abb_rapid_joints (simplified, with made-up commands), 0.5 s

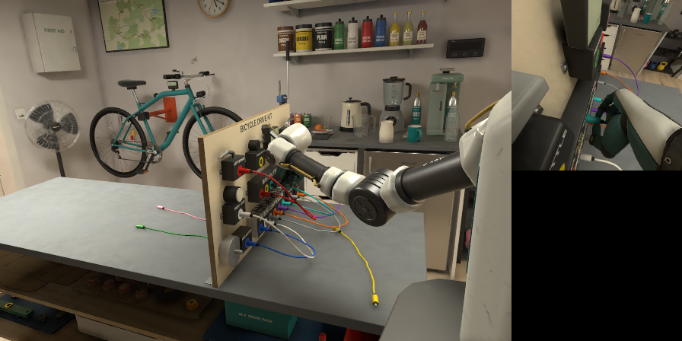R joints 48 27 56 -3 -74 83, 625 -550 172, 45 16 -88, 5 -99 -15, 4, tips 15 33 106, 18 59 109, 7 45 62, -10 43 56, -22 42 51. Torso joints 413. Base. Camera 68 391 560, 54 -79 -29, -84 -54 -5
MoveAbsJ [48.1,26.7,55.6,-3.2,-74.2,83.2], v10, fine, tool0;
g_MoveTo 3.7;
Set_thumb [15.4,33.5,106.1];
Set_index [18.2,59.2,108.6];
Set_middle [6.6,45.1,62.4];
Set_ring [-10.3,43.3,56.0];
Set_little [-22.0,41.5,51.1];
Set_torso [412.9];
Set_base [0.0,0.0,0.0];

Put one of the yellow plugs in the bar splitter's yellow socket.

MoveAbsJ [47.3,27.7,58.5,-2.1,-76.5,82.8], v30, fine, tool0;
g_MoveTo 10.2;
Set_thumb [17.5,29.6,106.0];
Set_index [17.1,65.0,107.4];
Set_middle [6.6,44.1,72.8];
Set_ring [-10.2,39.6,63.9];
Set_little [-21.2,39.6,57.5];
